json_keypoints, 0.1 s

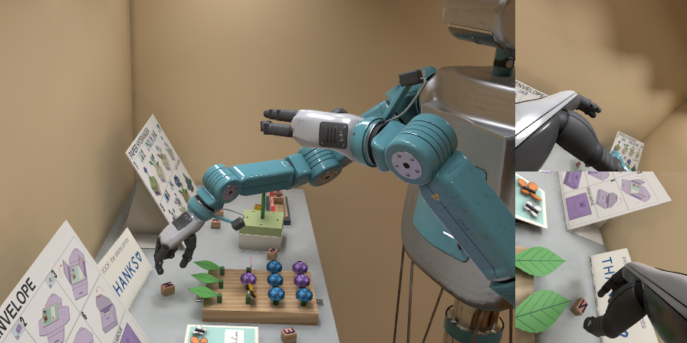R 646 -233 71, 8 -25 -96, 95 33 0, 25, tips 15 19 124, 15 75 125, 6 43 74. L 495 130 498, -19 -97 -13, -98 19 1, 96, tips 15 12 123, 21 -106 124, 4 -106 125. Base. Camera 825 931 705, -29 -90 -32, -96 29 4
{"right": {"points": [636.3, -202.7, 186.3, 624.8, -240.4, 70.8, 667.6, -225.7, 70.5], "thumb": [14.8, 18.7, 124.4], "index": [15.4, 74.7, 125.5], "middle": [6.0, 43.2, 74.4]}, "left": {"points": [518.2, 247.2, 513.8, 438.5, 141.4, 499.1, 552.4, 119.4, 497.5], "thumb": [15.1, 11.9, 123.1], "index": [21.2, -105.6, 124.3], "middle": [4.1, -106.2, 125.3]}, "base": [0.0, 0.0, 0.000]}

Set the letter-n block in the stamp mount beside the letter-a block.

{"right": {"points": [642.1, -201.0, 161.6, 634.4, -237.7, 45.9, 671.2, -225.2, 46.1], "thumb": [15.3, 22.7, 123.9], "index": [15.4, 71.8, 125.0], "middle": [6.0, 43.2, 74.5]}, "left": {"points": [518.3, 247.4, 513.8, 438.6, 141.6, 499.1, 552.5, 119.6, 497.4]}, "base": [0.0, -0.1, 0.000]}
